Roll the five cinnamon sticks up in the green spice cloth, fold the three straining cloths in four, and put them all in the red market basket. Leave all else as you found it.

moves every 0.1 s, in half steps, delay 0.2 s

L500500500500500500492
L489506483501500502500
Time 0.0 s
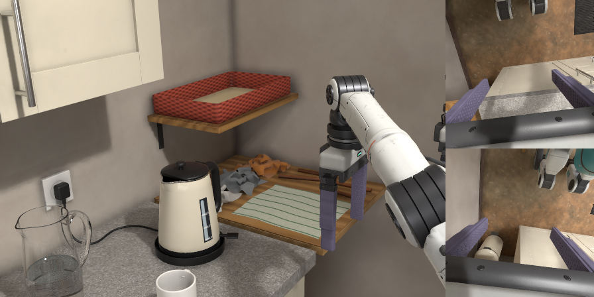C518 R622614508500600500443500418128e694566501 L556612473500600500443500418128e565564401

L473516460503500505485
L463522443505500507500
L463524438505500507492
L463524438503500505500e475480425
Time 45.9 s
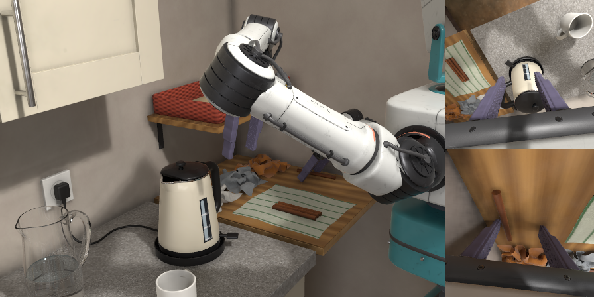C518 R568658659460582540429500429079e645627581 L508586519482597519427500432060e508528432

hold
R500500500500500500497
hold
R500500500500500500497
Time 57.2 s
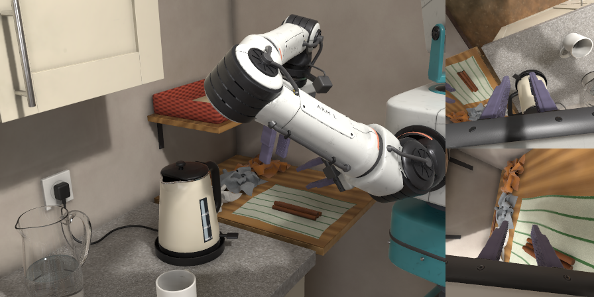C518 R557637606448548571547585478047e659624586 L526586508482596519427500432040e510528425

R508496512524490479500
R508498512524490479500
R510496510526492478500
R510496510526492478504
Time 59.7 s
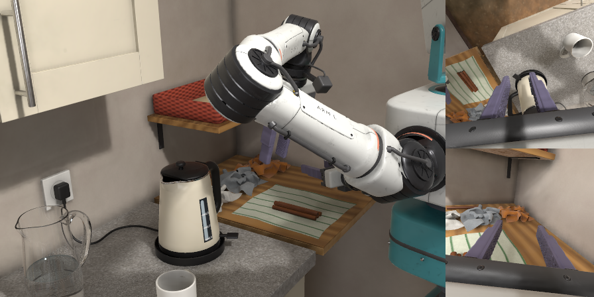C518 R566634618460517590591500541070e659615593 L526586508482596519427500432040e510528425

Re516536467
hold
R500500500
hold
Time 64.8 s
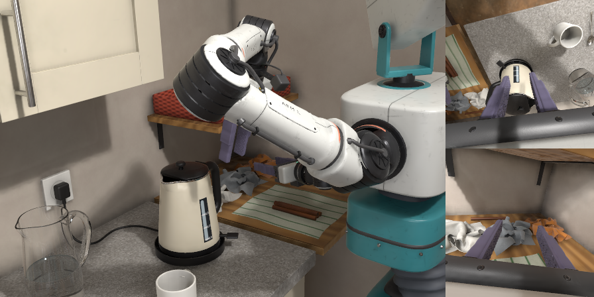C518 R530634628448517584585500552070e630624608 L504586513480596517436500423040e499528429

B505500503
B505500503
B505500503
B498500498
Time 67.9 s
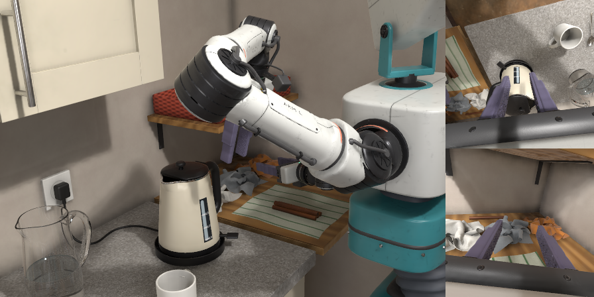C518 R532634627449517584586500552070e633624607 L505586512480597517436500423040e500528428

R515500511500504500500 L499500491500496500500 B500500516
R519500514500504500500 L499500491 B500500518
R525500515500506500500 L499500491500498500500 B500500520
R530500516500506500500 L500500493 B500500521
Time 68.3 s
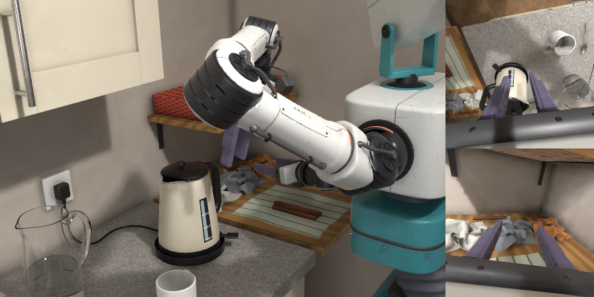C518 R530634626447517583585500553070e630624608 L505586505479596516442500419040e503529423

R532500519500508500500 L499500496500498500500 B500500522
R534500521500508500500 L499500496 B500500522
R535500520500508500500 B500500522
R536500521500508500500 B500500521
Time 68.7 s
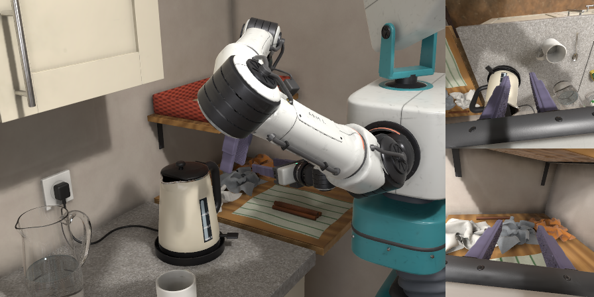C518 R528634625446517583584500554070e627623611 L505586497478596514448501415040e508530415

R537500523500508500500 B500500520
R536500521500508500500 L499500503 B500500518
R534500521500508500500 L501500504 B500500516
R531500520500508500500 L499500506500502500500 B500500514
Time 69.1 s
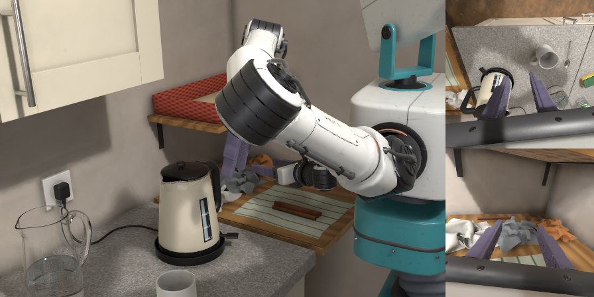C518 R528634624446517582583500555070e625621614 L505586491477596513453501412040e514530408

R528500517500508500500 L500500507 B500500512
R523500513500506500500 L500500507500502500500 B500500509
R520500511500504500500 L498500508 B500500505
R517500510500504500500 L500500510500504500500
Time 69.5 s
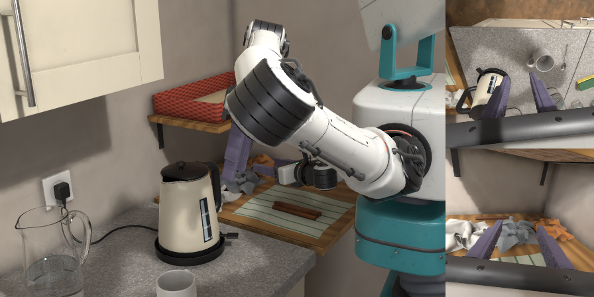C518 R529634625447517583584500554070e624619616 L505586488477596512456501410040e517530405

R513500508500504500500 L500500510
R509500506 L500500507
hold
hold
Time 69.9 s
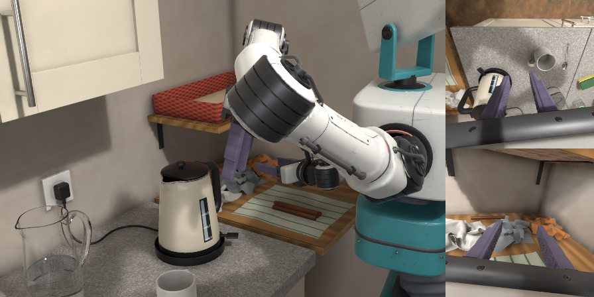C518 R532634627449517584585500552070e625618616 L505586489477596512455501411040e517529406

R500500500
L498500501
hold
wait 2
R468504517
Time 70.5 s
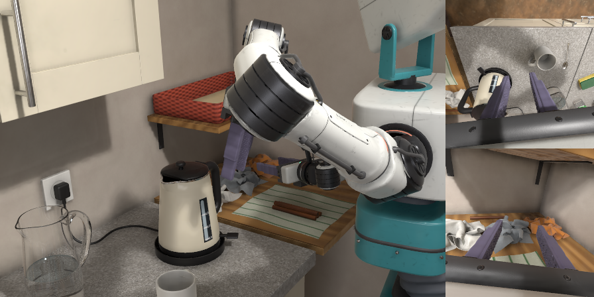C518 R532634627449517584585500552070e626618617 L505586489477596512455501411040e517529406

R436510534500500500497
R424512542
R428510540
R431510537
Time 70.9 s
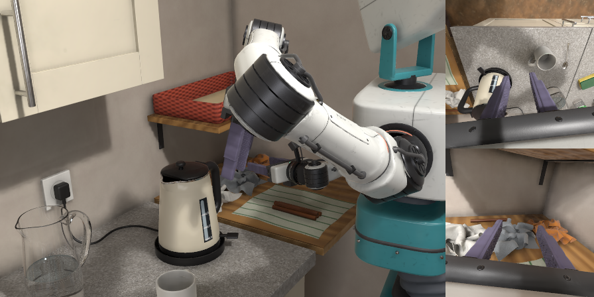C518 R524635632449517585586500551070e622619616 L505586489477596512455501411040e517529406

R433512536
R440512533496502498500
R448510531493504497500
R452508528493506497497
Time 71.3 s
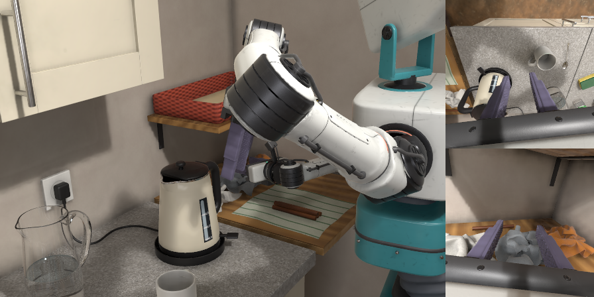C518 R509638641450517585586500551067e612620614 L505586489477596512455501411040e517529406

R453510530495506496497
R454510529495504496500
R456508528493504497500
R458508527493506497500
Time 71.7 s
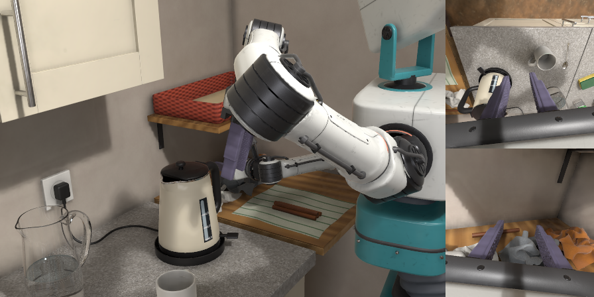C518 R498640647454522586588500547064e602620611 L505586489477596512455501411040e517529406

R459510525493506497500
R460508523493506497500
R464506522495504496500
R479504512496502498500
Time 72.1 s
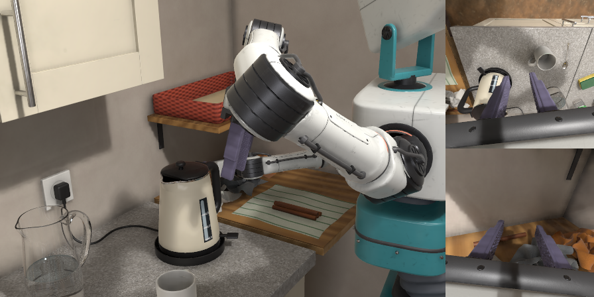C518 R489642653459527587590500543064e592618608 L505586489477596512455501411040e517529406

R493502505
hold
hold
R486514507491506497497
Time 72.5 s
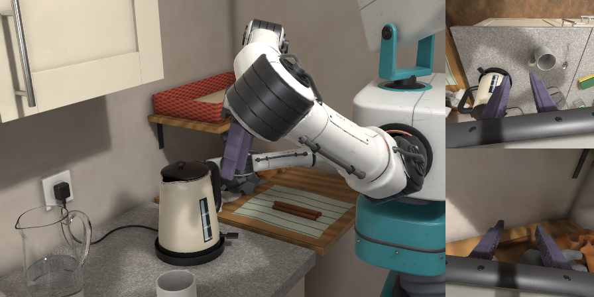C518 R485642656461530587591500541064e586617606 L505586489477596512455501411040e517529406

R474526515480514492500
R471530515477516491500
R476532511477516491500
R486538507477516491497
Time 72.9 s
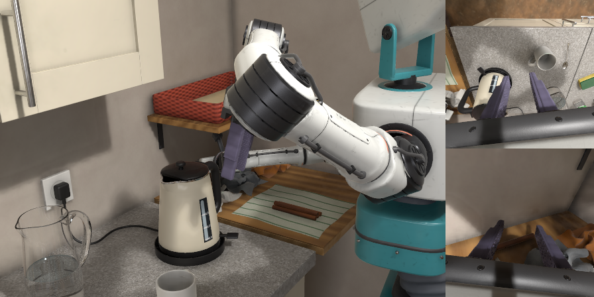C518 R481646658468539586594500535063e579615602 L505586489477596512455501411040e517529406

R494540502478516493500
R499534498483514497497
R501524497489510498500
R502516499494504499497
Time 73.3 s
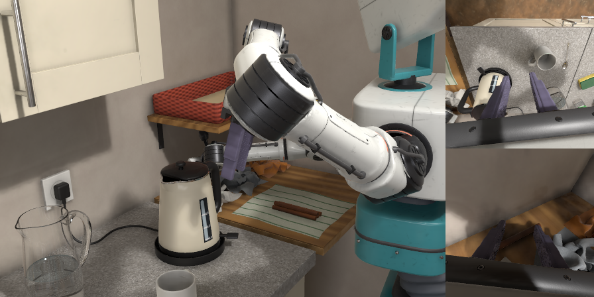C518 R478654659481554582597500523055e566607593 L505586489477596512455501411040e517529406

R500508500
R501504502
R500500500500500500500
R501500502
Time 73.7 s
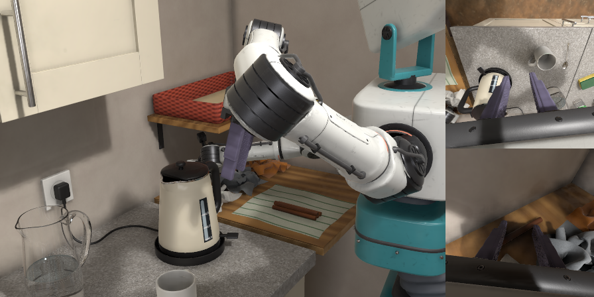C518 R479657659484557580598500520052e561604589 L505586489477596512455501411040e517529406

hold
R500500500500500500497
hold
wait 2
R500500500500500500497
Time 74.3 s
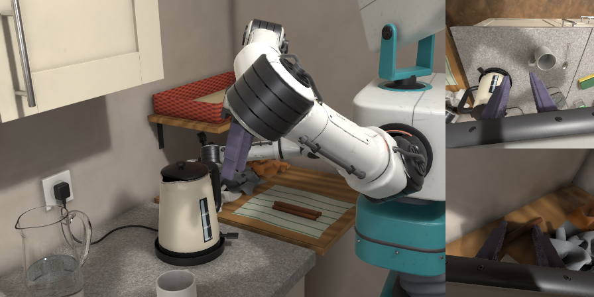C518 R479657659484557580598500520052e561604589 L505586489477596512455501411040e517529406

hold
R500500500500500500497
hold
R500500500500500500497
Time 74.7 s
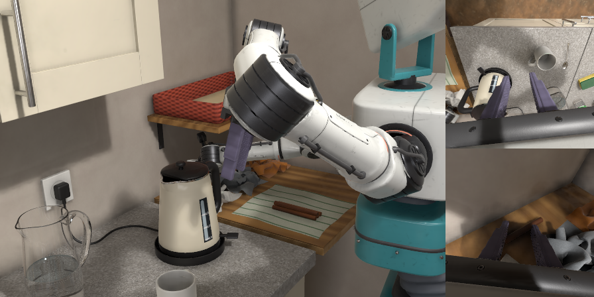C518 R479657659484557580598500520043e561604589 L505586489477596512455501411040e517529406

hold
R500500500500500500497
hold
R501500502500500500497
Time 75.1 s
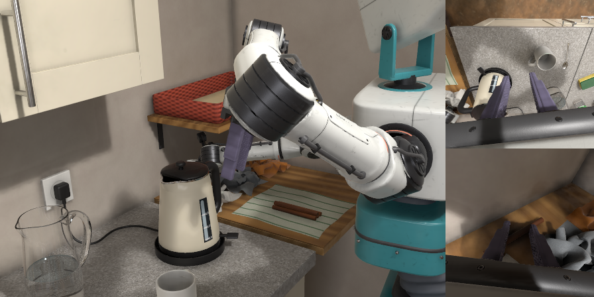C518 R479657659484557580598500520037e561604589 L505586489477596512455501411040e517529406

hold
R500502500500500500497
hold
R500502500500500500497
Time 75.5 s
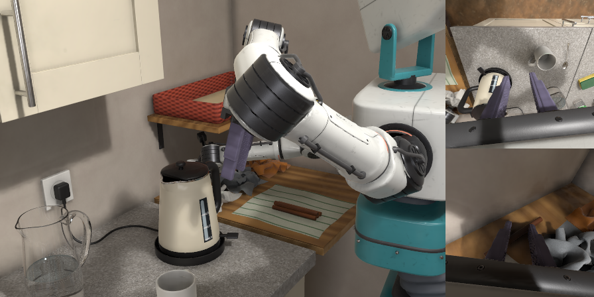C518 R479657659484557580598500520031e562604590 L505586489477596512455501411040e517529406

hold
R500500500500500500497
hold
R500502500500500500497
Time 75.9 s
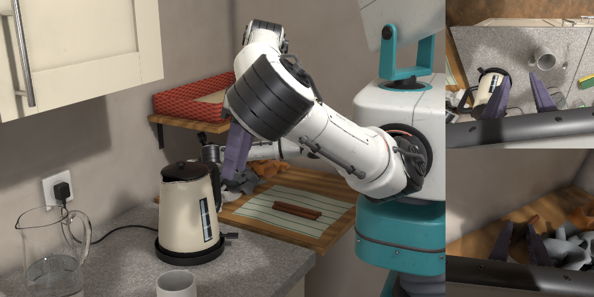C518 R479657659484557580598500519028e561604589 L505586489477596512455501411040e517529406

hold
R500504500499500498497
hold
R500506500500500500497
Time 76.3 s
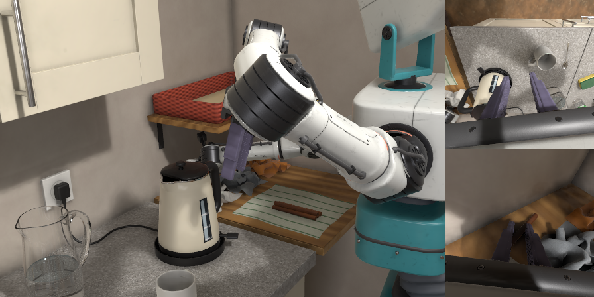C518 R479657659484557581598500519023e561604589 L505586489477596512455501411040e517529406

hold
R501508502497500499497
hold
hold
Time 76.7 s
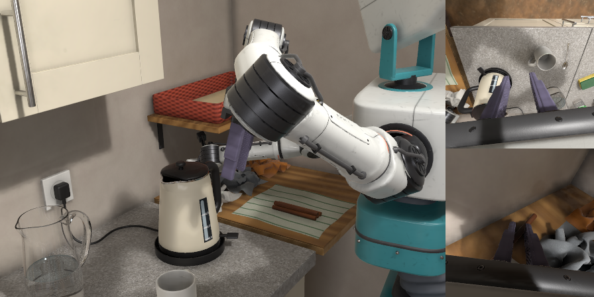C518 R478656659484557581598500519018e561603589 L505586489477596512455501411040e517529406

R500508500500498500500
hold
hold
R501510502499500498521
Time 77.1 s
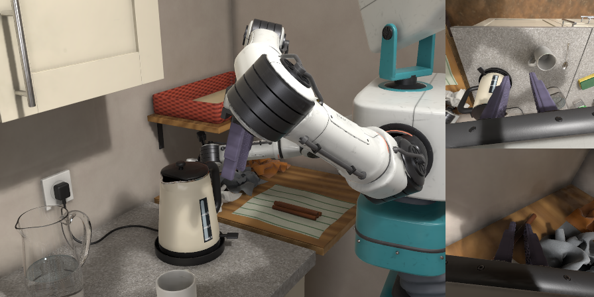C518 R478656659484557581598500519018e561603589 L505586489477596512455501411040e517529406

hold
hold
hold
R500498500
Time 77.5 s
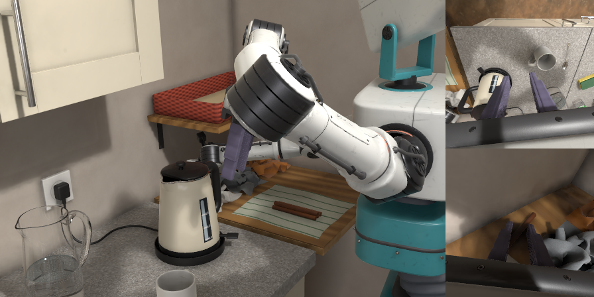C518 R479658659484557581598500519038e561604589 L505586489477596512455501411040e517529406

hold
hold
hold
R498500501500500500497
R497500499
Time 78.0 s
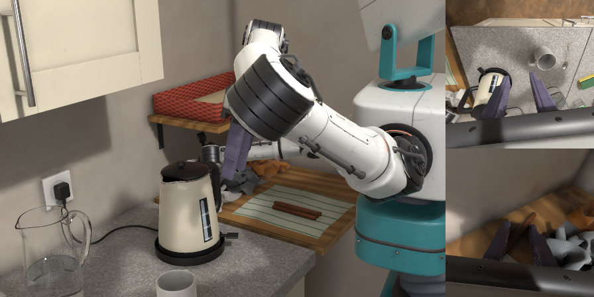C518 R479657659484557580598500519038e561604589 L505586489477596512455501411040e517529406

hold
hold
hold
R500502500500500500497
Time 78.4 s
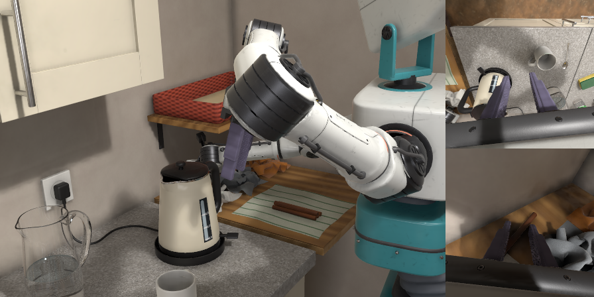C518 R478657659484557580598500519035e561603589 L505586489477596512455501411040e517529406

hold
R500500500500500500497
hold
R500500500500500500497
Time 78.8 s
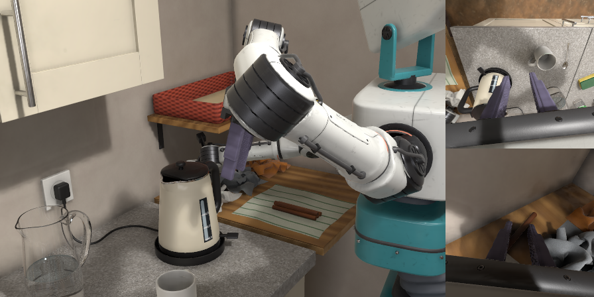C518 R478658659484557581598500519029e561603589 L505586489477596512455501411040e517529406

hold
R500500500500500500497
hold
R500502500498500501497
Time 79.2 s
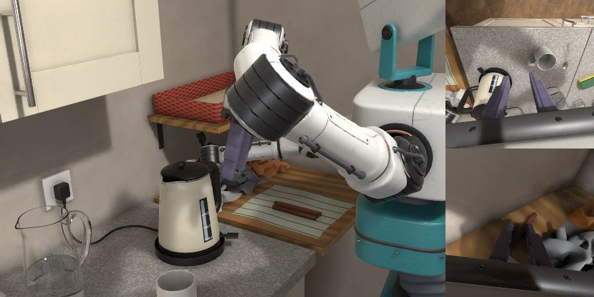C518 R478657659484557581598500519024e561603589 L505586489477596512455501411040e517529406

hold
R500504500500500500497
hold
R502506499499500498497
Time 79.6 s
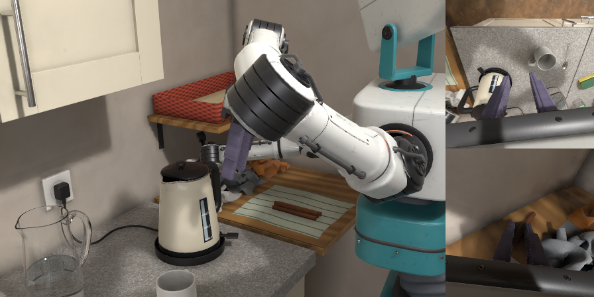C518 R478657659484557580598500519019e561603589 L505586489477596512455501411040e517529406

hold
R503508501499500498497
hold
hold
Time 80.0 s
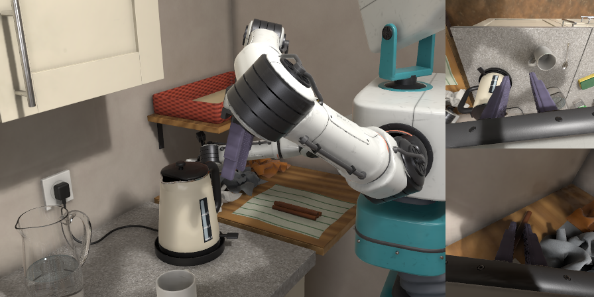C518 R478657659484557581598500519016e561603589 L505586489477596512455501411040e517529406

hold
R503506501
R503504501
hold
R503504501
R503500501500500500497
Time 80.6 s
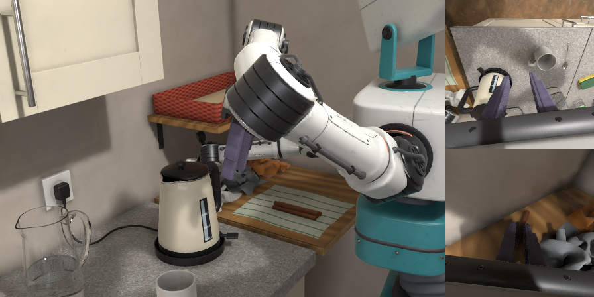C518 R478656659484557581598500519015e561603589 L505586489477596512455501411040e517529406

R503496501
R503490501503498501500
R500484500506498501500
R502482499506498501500
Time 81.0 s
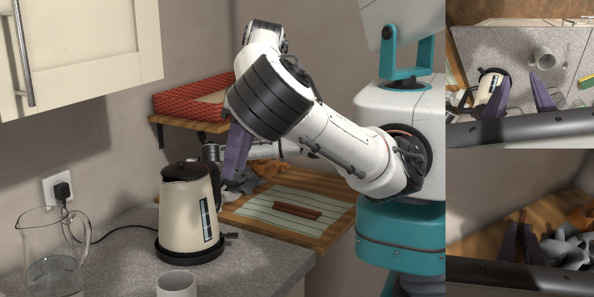C518 R478656659484557581598500519013e562604590 L505586489477596512455501411040e517529406

R502482499506498501497
hold
R500496500501500502497
R500498500500500500500
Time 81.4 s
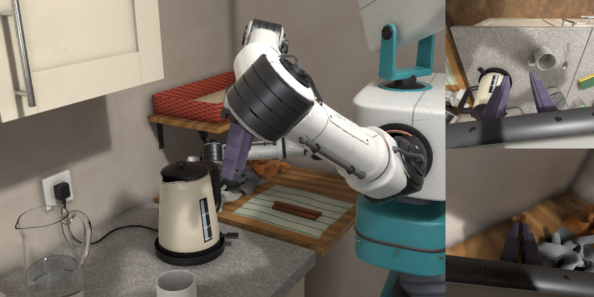C518 R479652659482553583598500521007e565606592 L505586489477596512455501411040e517529406

R500500500
hold
R500500500500500500519
R501500497
R503502493499502498538
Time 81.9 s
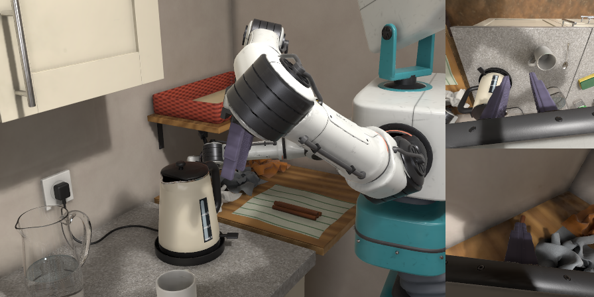C518 R479652659482553583598500521000e565606593 L505586489477596512455501411040e517529406

R503504493497502499500
R501504494497502499500
R502516496494504499500
R501526497490504500500
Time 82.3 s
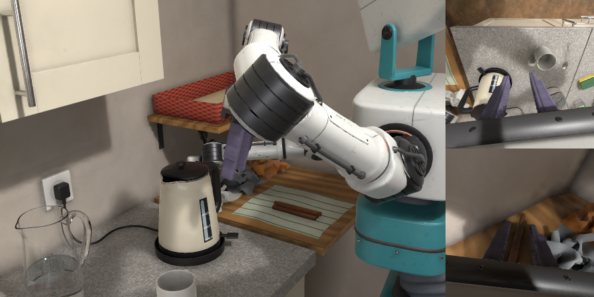C518 R479652658483554582598500520038e565606592 L505586489477596512455501411040e517529406

R499524498492502498500
R500514500
R500508500
hold
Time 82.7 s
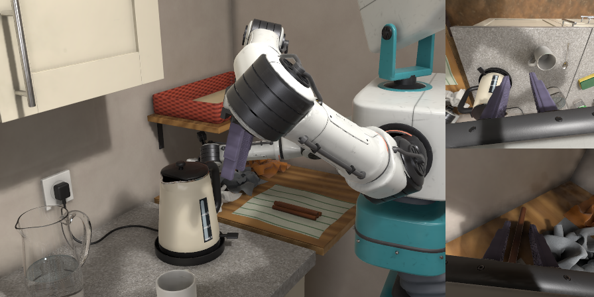C518 R479657657485559580598500518038e562605590 L505586489477596512455501411040e517529406

hold
R500500500500500500497
hold
hold
R500500500500500500497
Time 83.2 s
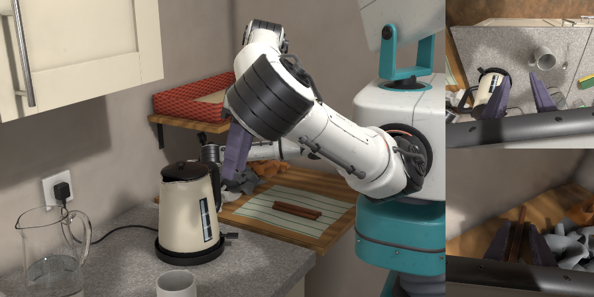C518 R479658657486559580598500518038e562604589 L505586489477596512455501411040e517529406

hold
R500500500500500500497
hold
R500500500500500500497
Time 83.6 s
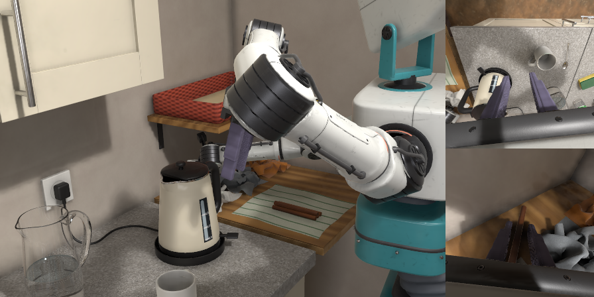C518 R479658657486559580598500518032e562605589 L505586489477596512455501411040e517529406

hold
R500500500500500500497
hold
R500500500500500500497
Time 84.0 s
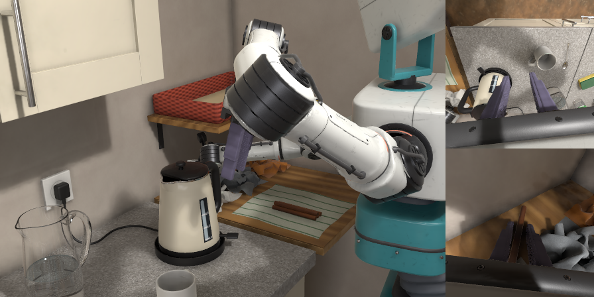C518 R479658657486559580598500518026e562605589 L505586489477596512455501411040e517529406

hold
R500500500500500500497
hold
R500500500500500500497
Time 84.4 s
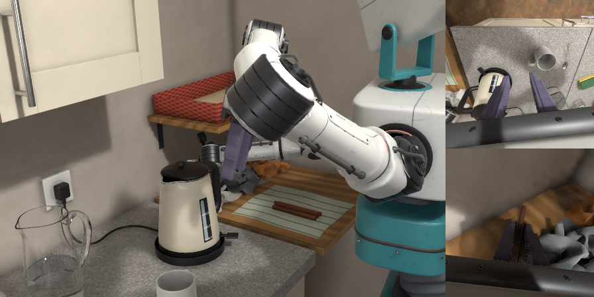C518 R479658657486559580598500518020e562605589 L505586489477596512455501411040e517529406

hold
R500500500500500500497
hold
hold
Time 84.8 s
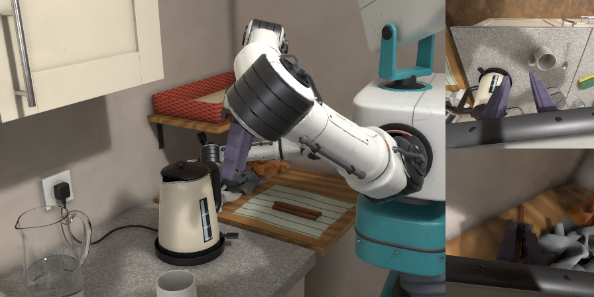C518 R479658657486559580598500518013e562605589 L505586489477596512455501411040e517529406

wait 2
R502488499503498501500
R503476498508496502500
R506470498515492504500
R507466495521488505500
R508464494522486507500
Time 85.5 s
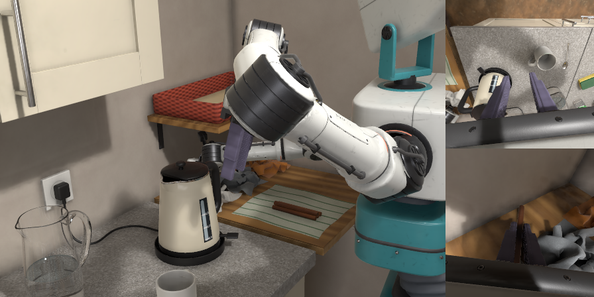C518 R480655657484556581598500520013e564607592 L505586489477596512455501411040e517529406

R508462494522484507500
R508464494522486507500
R512466492522486507500
R522466490519484506500
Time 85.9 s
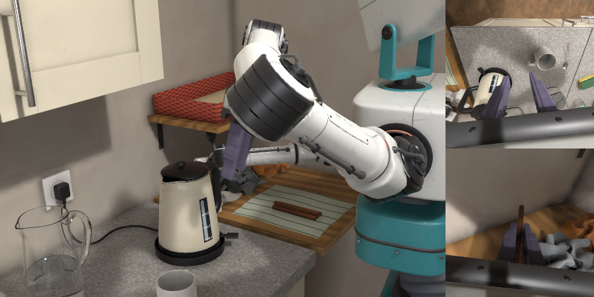C518 R481647656472542586595501530013e575613599 L505586489477596512455501411040e517529406

R533466487517482508500
R542468483517482508500
R546474478516484506500
R547484473511486505500
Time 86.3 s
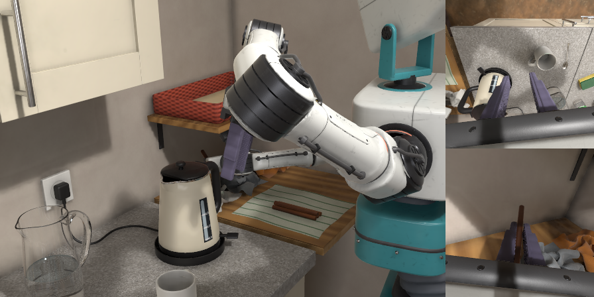C518 R485640654462529588592500540013e587617607 L505586489477596512455501411040e517529406

R549494469504490502500
R554498466500492500500
R554498463500492500500
R556500462500492500500
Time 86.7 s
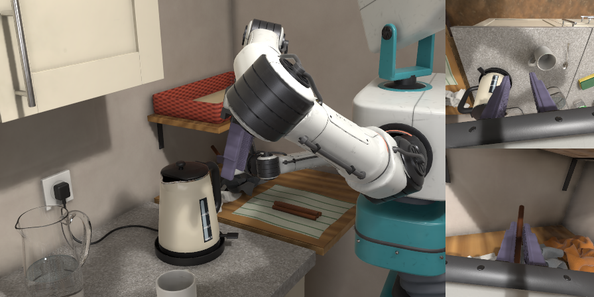C518 R497635647449519584586500552013e603618613 L505586489477596512455501411040e517529406

R553500464500492500500
R534500479
R510500493
hold
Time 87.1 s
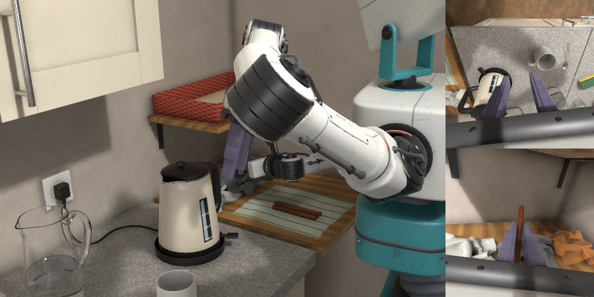C518 R509635639444519580582500558013e615618616 L505586489477596512455501411040e517529406

R498500501
hold
hold
R497500499
B500500499
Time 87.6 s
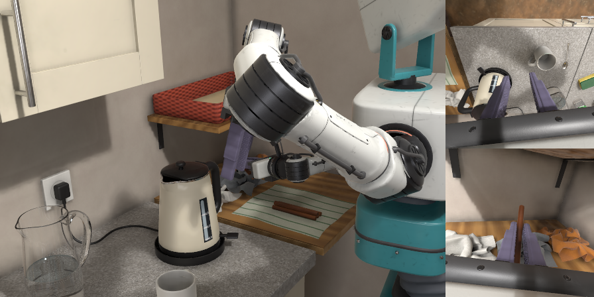C518 R510635638443519580582500558013e616618617 L505586489477596512455501411040e517529406

R494500499 L499500503 B499500497
R494500499500498500500 L501500504500502500500 B498500495
R492500498 L501500504 B498500494
R488500496500498500500 L501500504 B498500492
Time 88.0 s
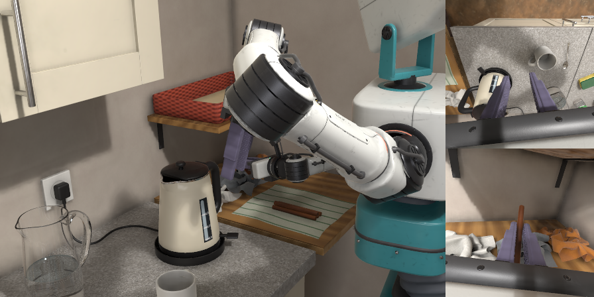C518 R510635638444519581582500557013e616618616 L505586490477596512455501411040e517528407

R481500494500498500500 L499500506 B498500491
R480500492500496500500 L499500506500502500500 B497500489
R476500490500496500500 L499500506 B497500488
R473500489500496500500 L501500504 B496500487
